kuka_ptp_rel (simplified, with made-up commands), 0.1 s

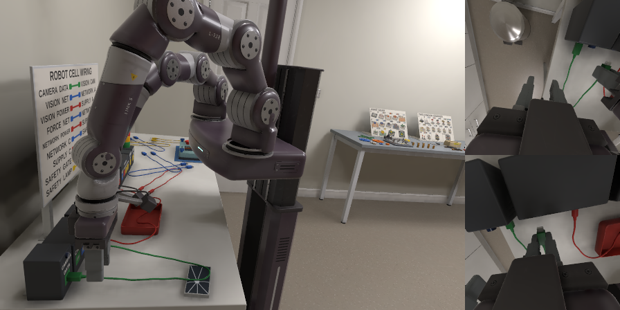R joints -47 64 15 62 0 38 59, 405 176 876, 0 0 -100, -21 -98 0, 15. L joints 22 33 34 94 1 18 -34, 402 324 923, 0 -1 -100, -20 -98 1, 35. Torso joints 807. Base. Camera 366 843 1322, -36 -89 -29, -93 34 12

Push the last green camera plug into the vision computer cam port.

R: PTP_REL {A1 0.34, A2 1.49, A3 -0.27, A4 -1.25, A5 0.01, A6 0.03, A7 -0.35}
R: GRIP(0.3)
L: PTP_REL {A1 3.29, A2 -1.08, A3 -0.31, A4 0.64, A5 0.00, A6 0.74, A7 -3.29}
